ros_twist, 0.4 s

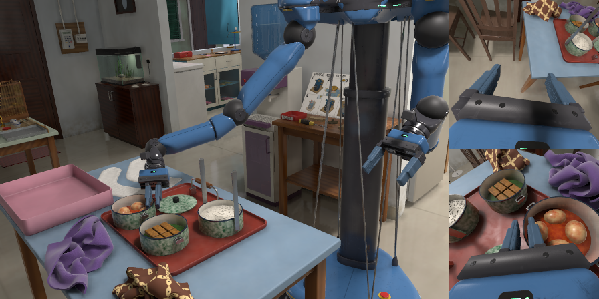R 645 -514 59, 72 43 -55, 51 -86 0, 20. L 492 142 199, 67 -41 -62, -52 -85 0, 94. Base. Camera 1466 227 598, -82 -47 -33, -47 88 -6

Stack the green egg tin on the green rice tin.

right_twist: {linear: {x: 0.000, y: 0.000, z: 0.000}, angular: {x: 0.00, y: 0.00, z: 0.00}}
right_gripper: {position: 0.000}
left_twist: {linear: {x: 0.000, y: 0.000, z: 0.000}, angular: {x: 0.00, y: 0.00, z: 0.00}}
left_gripper: {position: 0.094}
cmd_vel: {linear: {x: 0.000, y: 0.000}, angular: {z: 0.000}}
